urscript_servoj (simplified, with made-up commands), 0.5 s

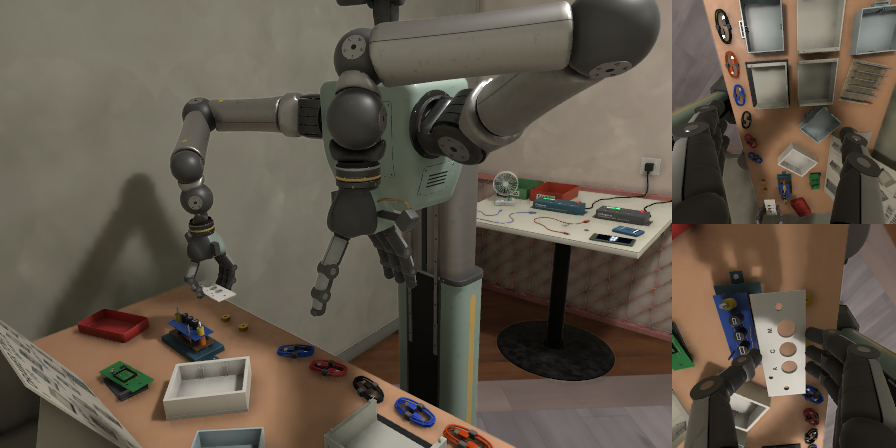R joints 96 60 -115 124 -73 -7 -36, 396 -294 134, -3 -1 -100, -99 -14 3, 49, tips 0 -35 145, 23 32 146, 0 32 147, -23 32 146. L joints 142 60 -127 127 -84 24 -30, 414 323 349, 1 1 -100, 100 0 1, 126, tips 0 76 145, 23 -74 147, 0 -74 147, -23 -74 147. Torso joints 814. Base. Camera 812 806 645, -57 -77 -30, -79 61 -5
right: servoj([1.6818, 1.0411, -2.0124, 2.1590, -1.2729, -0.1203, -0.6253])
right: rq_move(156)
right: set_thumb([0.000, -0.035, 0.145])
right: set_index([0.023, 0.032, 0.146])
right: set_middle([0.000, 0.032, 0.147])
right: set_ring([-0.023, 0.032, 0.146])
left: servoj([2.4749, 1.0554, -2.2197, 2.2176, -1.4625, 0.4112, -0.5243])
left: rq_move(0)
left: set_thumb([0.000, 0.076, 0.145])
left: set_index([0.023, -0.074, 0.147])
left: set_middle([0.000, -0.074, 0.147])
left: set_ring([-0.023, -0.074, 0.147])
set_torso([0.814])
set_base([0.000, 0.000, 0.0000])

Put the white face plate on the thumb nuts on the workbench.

right: servoj([1.5249, 1.0827, -2.1062, 2.1762, -1.1175, -0.3045, -0.6859])
right: rq_move(186)
right: set_thumb([0.000, -0.029, 0.144])
right: set_index([0.023, 0.028, 0.146])
right: set_middle([0.000, 0.029, 0.146])
right: set_ring([-0.023, 0.030, 0.146])
left: servoj([2.4735, 1.0531, -2.2200, 2.2144, -1.4618, 0.4109, -0.5256])
set_base([0.000, 0.000, 0.0004])
